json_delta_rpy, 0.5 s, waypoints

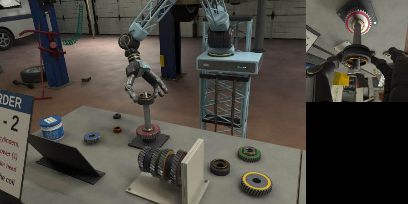R 678 -204 1169, 35 44 -82, -79 62 0, 73, tips 0 -51 176, 30 94 176, 0 46 178, -30 95 176. Base. Camera 1664 372 1628, -81 -44 -40, -45 89 -7

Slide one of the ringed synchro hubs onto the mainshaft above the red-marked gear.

{"arm": {"position": {"x": 0.0, "y": 0.0, "z": -90.0}, "rotation": {"roll": 0.0, "pitch": 0.0, "yaw": -0.1}, "grip": 0.38, "thumb": {"thumb_x": 0.0, "thumb_y": 33.3, "thumb_z": -7.2}, "index": {"index_x": 0.0, "index_y": 0.1, "index_z": -0.1}, "middle": {"middle_x": 0.0, "middle_y": -46.9, "middle_z": -14.9}, "ring": {"ring_x": 0.0, "ring_y": -0.1, "ring_z": 0.1}}}
